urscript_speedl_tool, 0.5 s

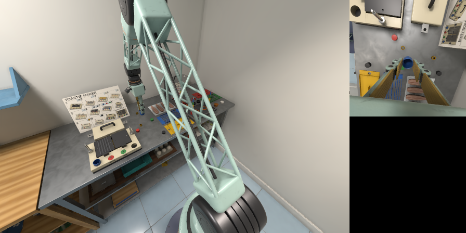R -285 595 801, -1 100 2, -56 -2 83, 39. Base. Camera 743, 0 64 76, 100 0 0

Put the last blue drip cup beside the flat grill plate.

speedl(in_tool([0.157, -0.221, 0.000, 0.00, 0.00, 0.00]), a=5)
rq_move(202)
set_base([0.000, 0.000, 0.000])
